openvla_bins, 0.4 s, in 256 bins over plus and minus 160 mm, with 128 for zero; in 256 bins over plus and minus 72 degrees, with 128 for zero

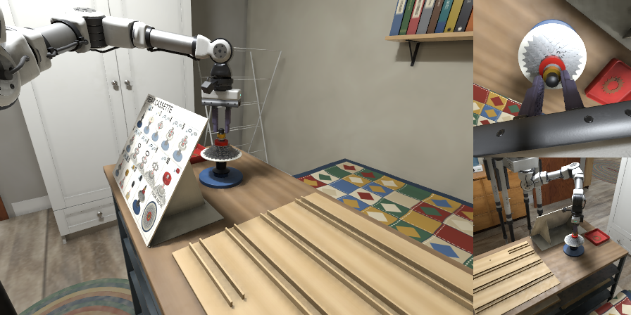R -48 -92 751, -3 93 37, -98 -9 16, 26. Base. Camera 377, 3 -93 -38

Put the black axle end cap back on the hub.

129 82 110 128 128 129 161 128 128 128
